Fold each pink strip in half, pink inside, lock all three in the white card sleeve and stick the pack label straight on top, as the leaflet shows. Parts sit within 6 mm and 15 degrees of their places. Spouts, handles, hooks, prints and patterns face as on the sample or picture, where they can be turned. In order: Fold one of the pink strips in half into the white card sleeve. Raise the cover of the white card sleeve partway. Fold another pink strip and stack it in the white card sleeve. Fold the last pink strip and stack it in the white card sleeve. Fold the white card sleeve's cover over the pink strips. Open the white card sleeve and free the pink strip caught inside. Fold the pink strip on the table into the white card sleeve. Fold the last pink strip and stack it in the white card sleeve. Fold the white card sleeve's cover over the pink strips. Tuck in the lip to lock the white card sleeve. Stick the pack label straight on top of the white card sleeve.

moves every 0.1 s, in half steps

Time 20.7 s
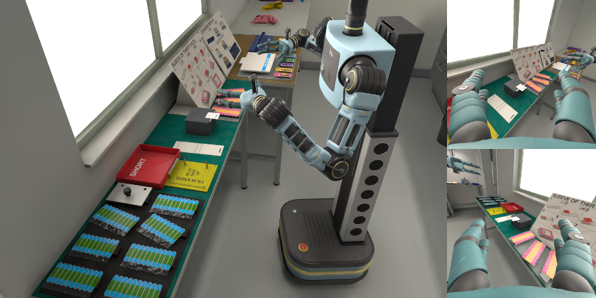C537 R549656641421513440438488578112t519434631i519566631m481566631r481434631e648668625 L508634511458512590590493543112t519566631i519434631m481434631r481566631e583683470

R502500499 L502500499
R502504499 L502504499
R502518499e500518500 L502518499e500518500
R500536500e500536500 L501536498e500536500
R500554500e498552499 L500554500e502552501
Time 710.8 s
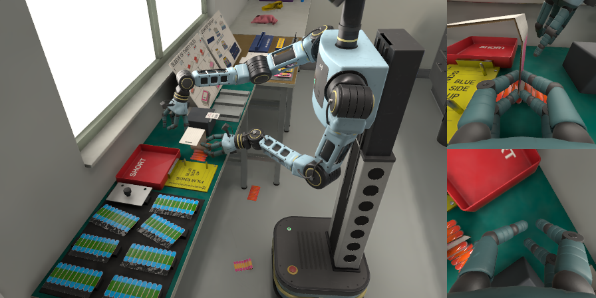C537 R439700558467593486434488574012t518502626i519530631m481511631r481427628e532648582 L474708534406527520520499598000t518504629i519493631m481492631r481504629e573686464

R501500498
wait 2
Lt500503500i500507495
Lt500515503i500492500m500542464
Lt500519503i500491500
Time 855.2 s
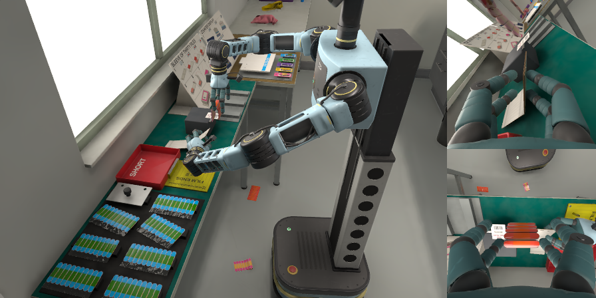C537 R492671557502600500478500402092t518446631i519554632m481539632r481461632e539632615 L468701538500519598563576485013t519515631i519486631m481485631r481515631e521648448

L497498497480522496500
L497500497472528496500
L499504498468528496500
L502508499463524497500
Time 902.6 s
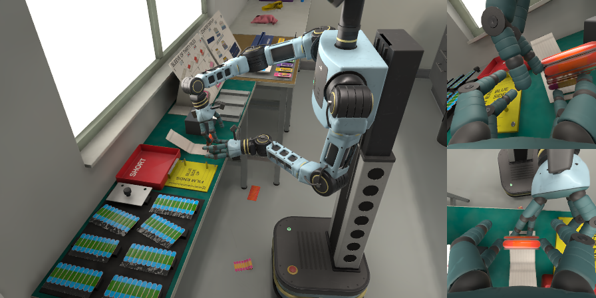C537 R485696539533594493480500402092t518446631i519554631m481538631r481462631e529639587 L478705522402516510516540590104t519588618i519469631m481485631r481565632e578687456

R491510501
R485510502
R482510503
R478510504
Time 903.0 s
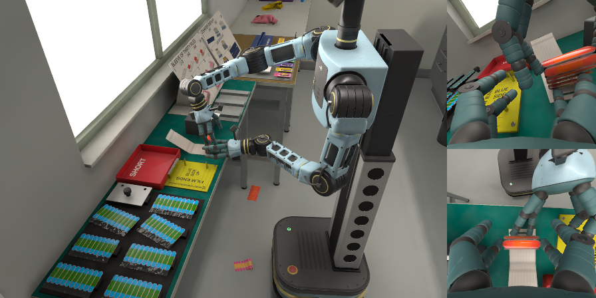C537 R482698539534594493480500402092t518446631i519554631m481538631r481462631e528639584 L478705522402516510516540590104t519588618i519469631m481485631r481565632e578687456

R475510505
R474510504499500502500
R471512506501500504500
R471514506502500507500
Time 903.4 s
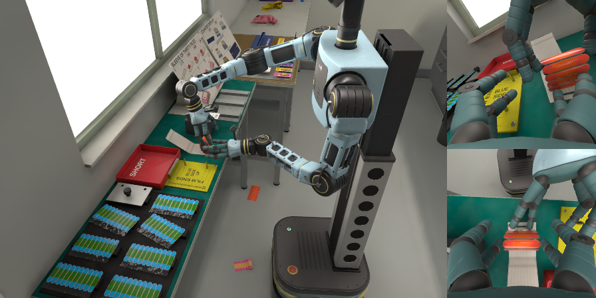C537 R478700540533594493480500402092t518446631i519554631m481538631r481462631e527638579 L478705522402516510516540590104t519588618i519469631m481485631r481565632e578687456

R471516506501500509500
R474518504503500511500
R478518504502500513500
R487512502503500511500
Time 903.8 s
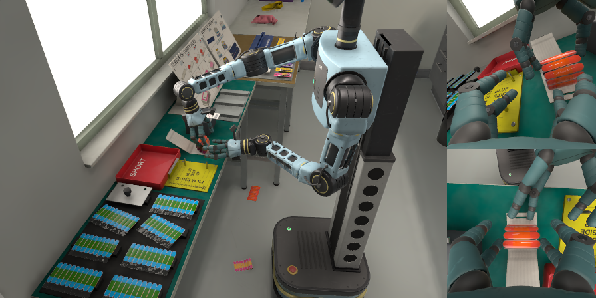C537 R473703541528596494480500402092t518446631i519554631m481538631r481462631e527637574 L478705522402516510516540590104t519588618i519469631m481485631r481565632e578687456

R493506502
hold
hold
hold
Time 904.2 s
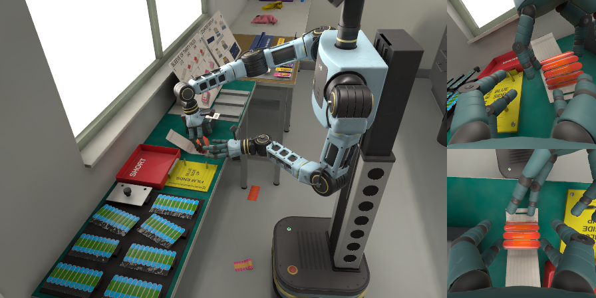C537 R472704542525597495480500402092t518446631i519554631m481538631r481462631e527637574 L478705522402516510516540590104t519588618i519469631m481485631r481565632e578687456

hold
hold
hold
R511484499499500496500
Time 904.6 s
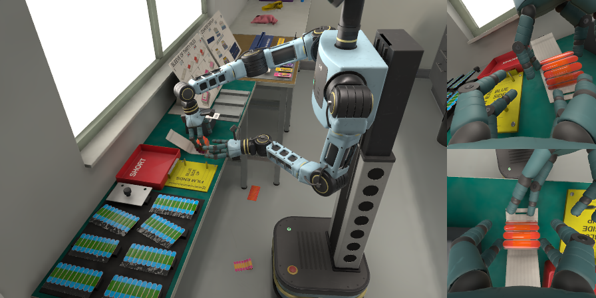C537 R472704542525597495480500402092t518446631i519554631m481538631r481462631e527637574 L478705522402516510516540590104t519588618i519469631m481485631r481565632e578687456

R520470496498500493500
R529458494497500489500
R533454493498500487500
R537464495
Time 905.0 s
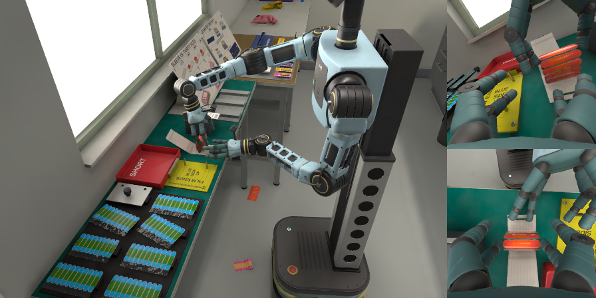C537 R475700541529595494480500402092t518446631i519554631m481538631r481462631e527637578 L478705522402516510516540590104t519588618i519469631m481485631r481565632e578687456

R540476493498500493500
R540490491e505504537
R537498495
R524510497
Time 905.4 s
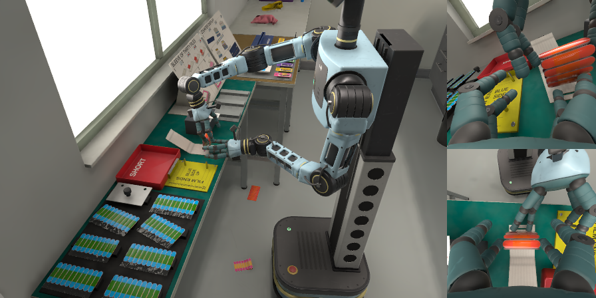C537 R481696540533594493480500402092t518446631i519554631m481538631r481462631e528637584 L478705522402516510516540590104t519588618i519469631m481485631r481565632e578687456

R509518499
R496524501
R489526501
R482528503501500502500
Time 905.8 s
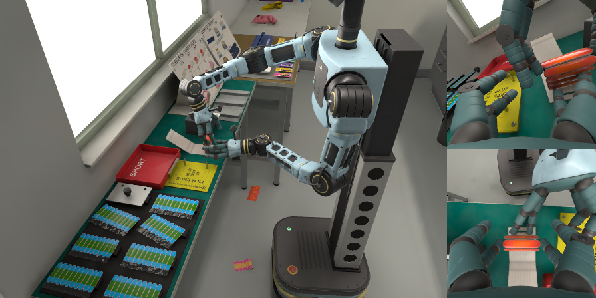C537 R482699540533594493480500402092t518446631i519554631m481538631r481462631e528639584 L478705522402516510516540590104t519588618i519469631m481485631r481565632e578687456

R480530504502500507500
R478530504503500511500
R476530503504498516500
R475526505503500518500
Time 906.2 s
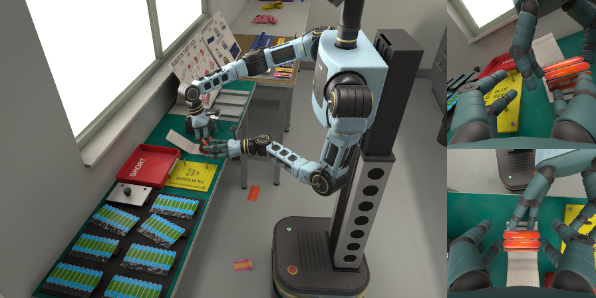C537 R478705540529596494480500402092t518446631i519554631m481538631r481462631e528639580 L478705522402516510516540590104t519588618i519469631m481485631r481565632e578687456

R478520504503500518500
R484512504502500513500
R493506502501500509500
hold
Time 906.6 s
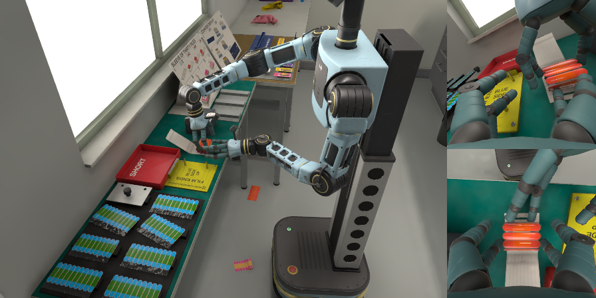C537 R474707541521598496480500402092t518446631i519554631m481538631r481462631e528640581 L478705522402516510516540590104t519588618i519469631m481485631r481565632e578687456

hold
hold
hold
R496504501502500507500
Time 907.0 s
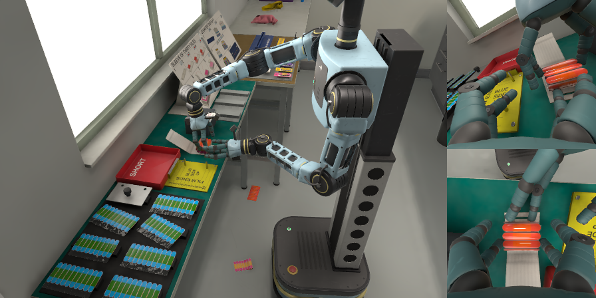C537 R474708541520598496480500402092t518446631i519554631m481538631r481462631e528640581 L478705522402516510516540590104t519588618i519469631m481485631r481565632e578687456

R487508502502500513500
R482512503504500516500
R480514504503500518500
R480516504504500516500
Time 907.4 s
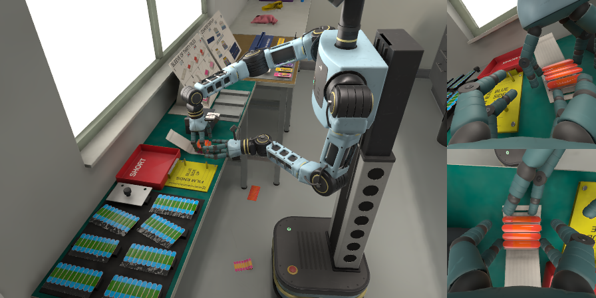C537 R471710542512599498480500402092t518446631i519554631m481538631r481462631e529641582 L478705522402516510516540590104t519588618i519469631m481485631r481565632e578687456

R482516505504500516500
R484516504502500513500
R487514502503500511500
R487514500501500509500
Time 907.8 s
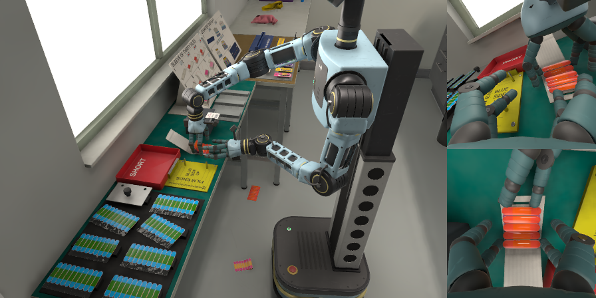C537 R468713543504600499480500402092t518446631i519554631m481538631r481462631e529642583 L478705522402516510516540590104t519588618i519469631m481485631r481565632e578687456

R491512501502500507500
R493508502
R498504501
R500502500499500502500
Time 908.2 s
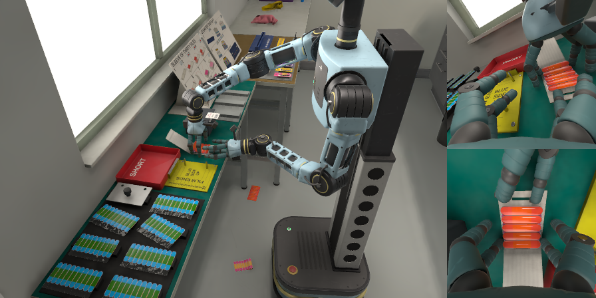C537 R466714543502600500480500402092t518446631i519554631m481538631r481462631e529642582 L478705522402516510516540590104t519588618i519469631m481485631r481565632e578687456

R502500499
hold
hold
hold
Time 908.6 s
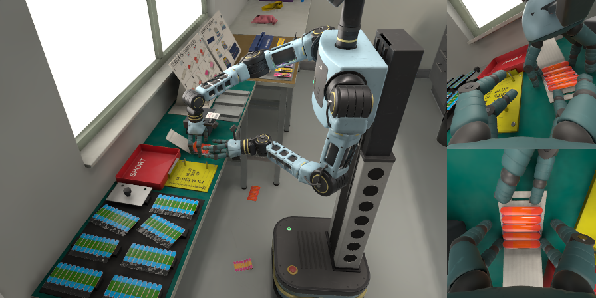C537 R466714543502600500480500402092t518446631i519554631m481538631r481462631e529642582 L478705522402516510516540590104t519588618i519469631m481485631r481565632e578687456

hold
Rt500505500i500495500m500501500r500499500
Rm500501500
Ri500495500m500500499
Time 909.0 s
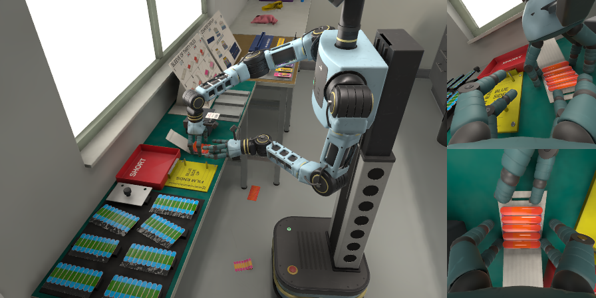C537 R466714543502600500480500402084t518450631i519550631m481539631r481461631e529642582 L478705522402516510516540590104t519588618i519469631m481485631r481565632e578687456

Rt501500500i500499500m500498500r500502500
Rt500503500i500497500m500508500r500492500
hold
hold
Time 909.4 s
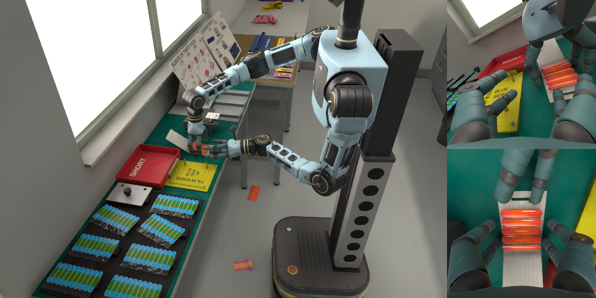C537 R466714543502600500480500402079t518453631i519548631m481545631r481455632e529642582 L478705522402516510516540590104t519588618i519469631m481485631r481565632e578687456

Rt500501500
R502490501
R500476500501500498500
R500466500499500496500
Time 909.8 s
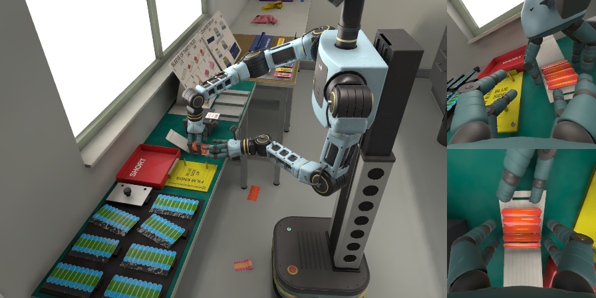C537 R466712543502600500480500402078t518453631i519547631m481547631r481453631e529642583 L478705522402516510516540590104t519588618i519469631m481485631r481565632e578687456

R500462500500500494500
R500468500
R500478500
R500490500499500498500
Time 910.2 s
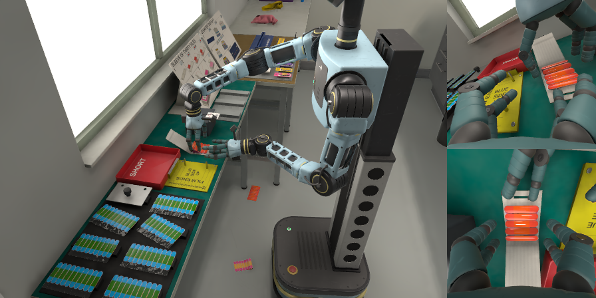C537 R466708543504600499480500402078t518453631i519547631m481547631r481453631e528640582 L478705522402516510516540590104t519588618i519469631m481485631r481565632e578687456

hold
hold
hold
Rt500506500i500494500m500495500r500505500
Rt500512500i500488500m500488500r500511500
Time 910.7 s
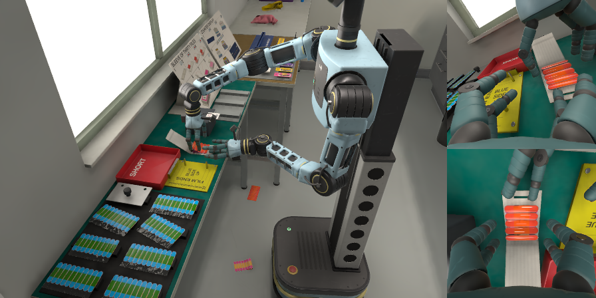C537 R466707543505600499480500402077t518454631i519547631m481547631r481454631e528639582 L478705522402516510516540590104t519588618i519469631m481485631r481565632e578687456

Rt500512500i500488500
Rt500512500i500488500m500488500r500511500
Rt500512500i500488500m500488500r500512500
Rt500512500i500488500m500488500r500512500
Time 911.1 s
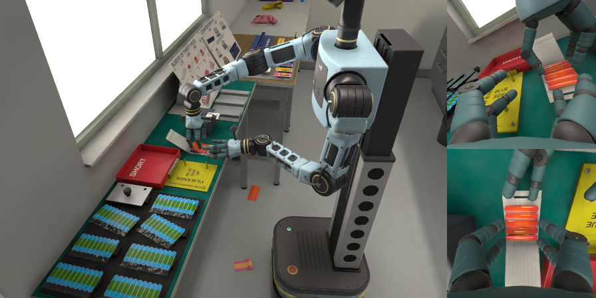C537 R466707543505600499480500402048t518469631i519533631m481533631r481466632e528639582 L478705522402516510516540590104t519588618i519469631m481485631r481565632e578687456

Rt500511500i500488500m500488500r500512500
Rt500505500i500495500m500494500r500506500
Rt500504500i500495500m500494500r500506500
Rt500503499i500496499m500496499r500505499
